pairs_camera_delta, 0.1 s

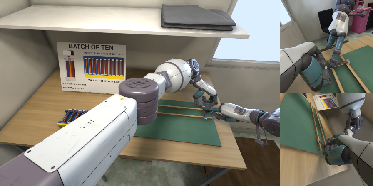R 436 124 736, 7 31 95, -75 -61 26, 0, tips 45 96 117, 40 136 150, 8 50 80. L 371 83 785, 0 90 44, -99 -8 15, 3, tips 24 -40 132, 27 -73 134, 9 -53 89. Base. Head 0 46. Camera 631, 0 -70 -71

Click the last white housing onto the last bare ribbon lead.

R: position x=+3 y=+12 z=+10 rotation rx=-2.5 ry=+2.1 rz=-2.7 thumb thumb_x=+0 thumb_y=+0 thumb_z=+1 index index_x=+6 index_y=-15 index_z=+4 middle middle_x=+0 middle_y=+0 middle_z=+0 | L: position x=+1 y=-1 z=+3 rotation rx=-0.1 ry=-0.1 rz=+0.1 grip=-3 thumb thumb_x=+1 thumb_y=-4 thumb_z=-1 index index_x=+1 index_y=+4 index_z=-1 middle middle_x=+0 middle_y=+0 middle_z=-4 | base forward=+0 left=+0 turn_left=+0.0
